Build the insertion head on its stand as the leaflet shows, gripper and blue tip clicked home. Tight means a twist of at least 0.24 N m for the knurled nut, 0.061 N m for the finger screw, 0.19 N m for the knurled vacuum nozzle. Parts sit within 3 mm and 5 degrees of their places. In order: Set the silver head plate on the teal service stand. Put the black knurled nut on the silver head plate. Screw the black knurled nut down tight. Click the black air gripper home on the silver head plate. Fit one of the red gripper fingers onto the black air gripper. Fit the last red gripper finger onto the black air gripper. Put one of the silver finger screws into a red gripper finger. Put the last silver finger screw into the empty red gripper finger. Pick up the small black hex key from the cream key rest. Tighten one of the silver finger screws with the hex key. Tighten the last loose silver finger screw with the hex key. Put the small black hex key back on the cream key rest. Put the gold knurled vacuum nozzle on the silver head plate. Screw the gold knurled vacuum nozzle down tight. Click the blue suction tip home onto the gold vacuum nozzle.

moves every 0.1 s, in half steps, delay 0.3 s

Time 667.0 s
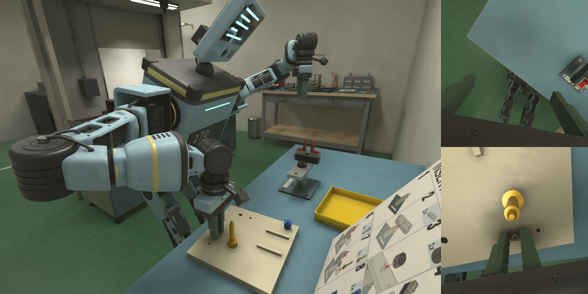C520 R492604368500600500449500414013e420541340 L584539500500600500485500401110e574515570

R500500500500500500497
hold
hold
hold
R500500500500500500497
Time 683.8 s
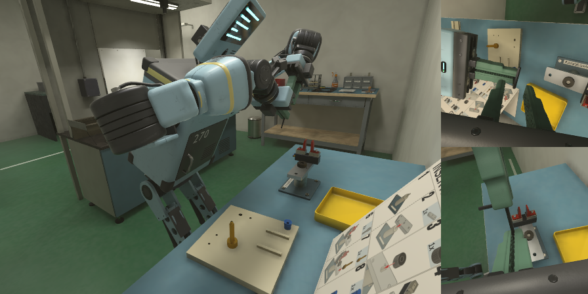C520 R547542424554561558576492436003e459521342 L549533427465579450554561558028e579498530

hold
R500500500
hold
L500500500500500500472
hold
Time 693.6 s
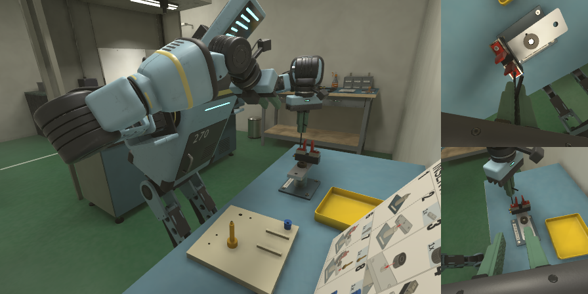C520 R533530407555561558576492436028e440523339 L568563447500600501401500487004e586522520

L500488500498458499500e498486503
L500494500498438499500e497482505
L500500500498414499500
L498500499498394499500
L500502500500386500500e496484500
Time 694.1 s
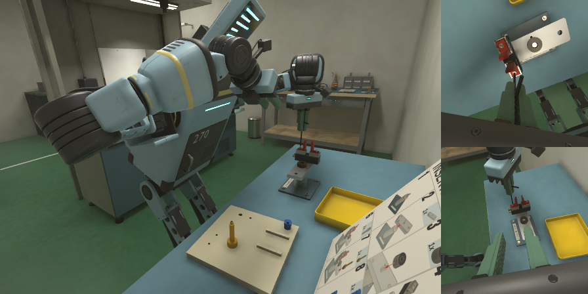C520 R533530407555561558576492436028e440523339 L568561447500600500409500458004e586519521

L500498500498386499500
L500498500498386499500
L500500500498386499500e495482504
L501500498498386499500
L501500498498386499500
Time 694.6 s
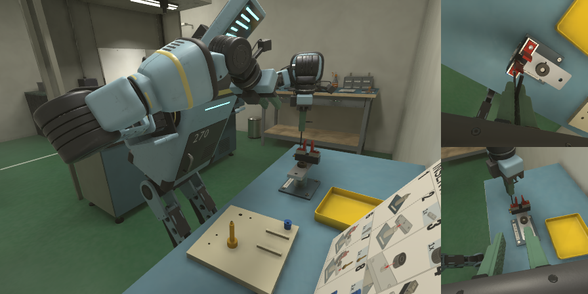C520 R533530407555561558576492436028e440523339 L568561447500600500492500400004e585515521

L500500500498386499500e492476505
L500500500498386499500
L500500500499386497500
L500500500498386499500
L500498500498386499500e490474501
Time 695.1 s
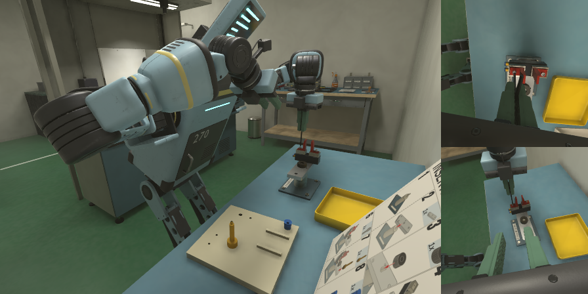C520 R533530407555561558576492436028e440523339 L568561447500600500584500446004e583509522

L500500500498386499500
L500500500498386499500
L502500501498384499500e490478501
L502500501499384497500
L500500500500386500500e487472499
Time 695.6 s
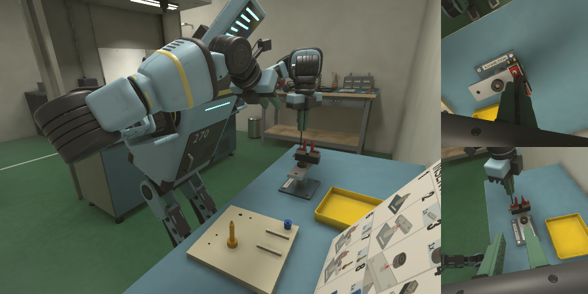C520 R533530407555561558576492436028e440523339 L568561447500600500587500549004e581504523

L498500499498386499500
L500498500498386499500
L501500503498386499500
L500500500498390499500e482470499
L500500500500412500500
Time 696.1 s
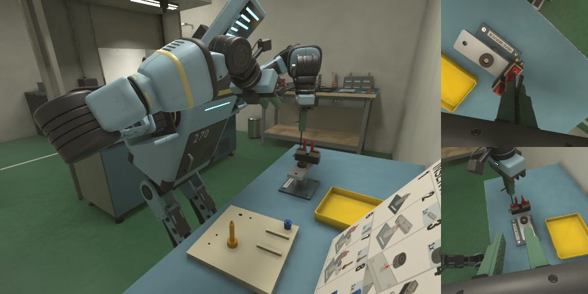C520 R533530407555561558576492436028e440523339 L568561447500600500497500600004e578497523

L500498500500440500500
L500502500500468500500
L500506500
L500508500
L500510500
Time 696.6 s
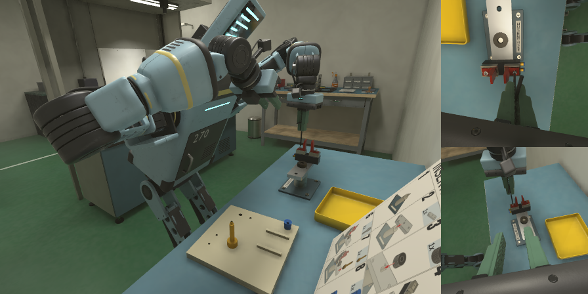C520 R533530407555561558576492436028e440523339 L568561447500600500433500574004e575492522

hold
hold
L500502500
hold
L500502500500506500500
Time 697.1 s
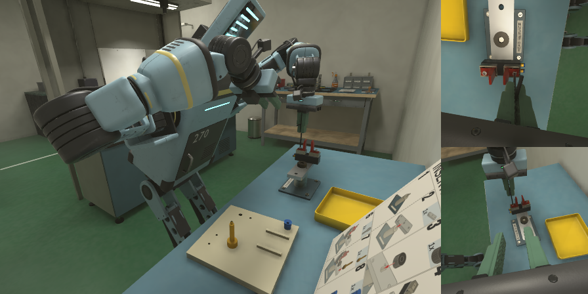C520 R533530407555561558576492436028e440523339 L568563447500600501432500574004e575492522

L500502500500530500500
L500502500500558500500
L500502500502588501500
L501502498502608501500e513524501
L501502498501616503500
L500502500501616503500
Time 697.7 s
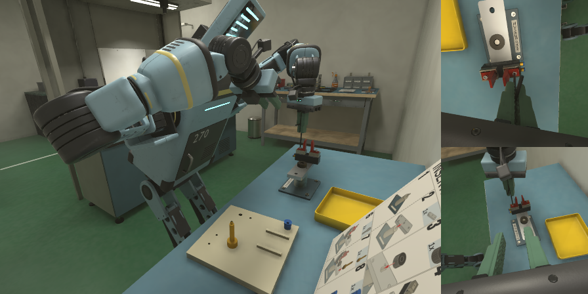C520 R533530407555561558576492436028e440523339 L568563447501600500458500591004e577495522

L500502500502618501500e512522500
L498502499502618501500
L498502499502618501500
L500502500501616503500
L500502500501616503500e510522503
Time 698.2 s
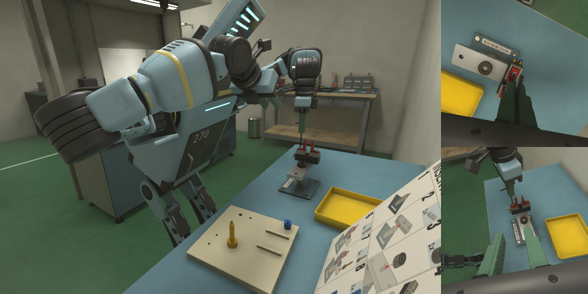C520 R533530407555561558576492436028e440523339 L568563447501600500561499579004e580502522

L500502500501616503500
L498502499502616501500
L498502499501616503500e509524501
L500502500501616503500
L500502500501616503500
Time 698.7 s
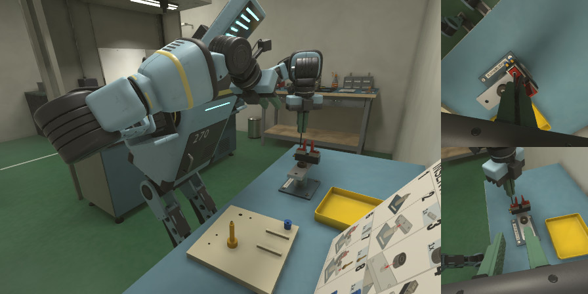C520 R533530407555561558576492436028e440523339 L568563447500600500598500481004e583509522

L500502500501616503500e505518499
L500502500501616503500
L498502499502616501500
L498502499502616501500e505518496
L500502500501616503500
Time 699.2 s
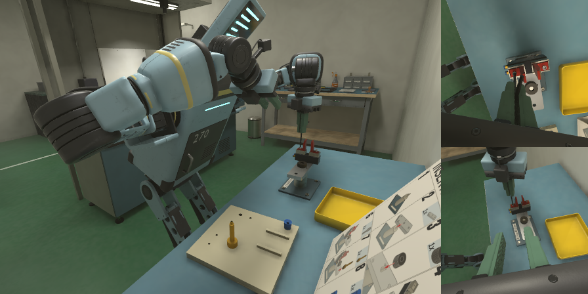C520 R533530407555561558576492436028e440523339 L568563447500600500528500404004e585514522

L500502500501616503500
L500502500501616503500e504512500
L500502500502612501500
L500502500502590501500
L500502500502562501500
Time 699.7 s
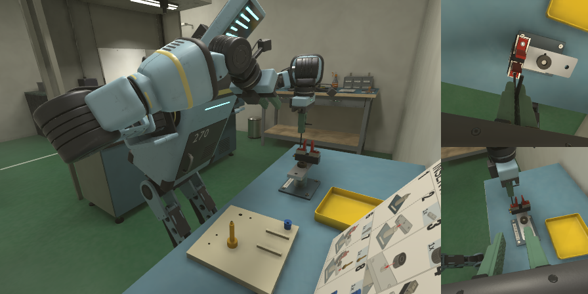C520 R533530407555561558576492436028e440523339 L568563447500600500427500432004e586519521

L500494500499524502500
L500488500500490500500
L498488499500460500500
L498496499498438499500
L500500500498414499500e498486503
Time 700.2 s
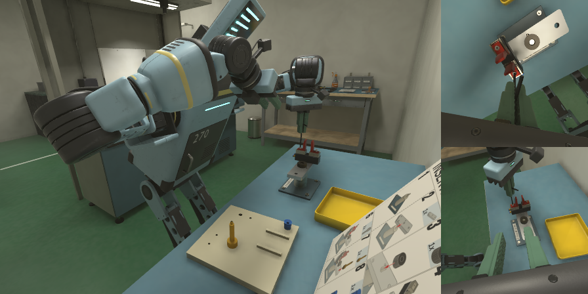C520 R533530407555561558576492436028e440523339 L568562447500600500402500481004e586520520

L500500500498394499500
L500500500498388499500e494476506
L500502500498386499500
L500498500498386499500
L498498499498386499500
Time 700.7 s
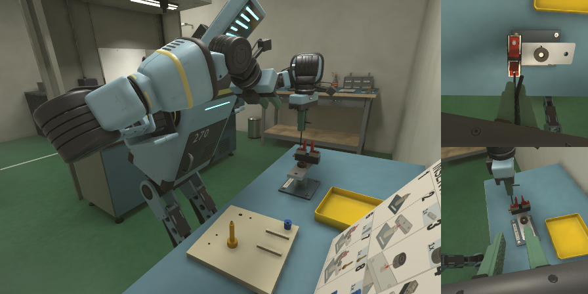C520 R533530407555561558576492436028e440523339 L568561447500600500441500419004e585516521

L501500498498386499500e495482501
L501500498498386499500
L500500500498386499500e492476505
L500500500498386499500
L500498500498384499500
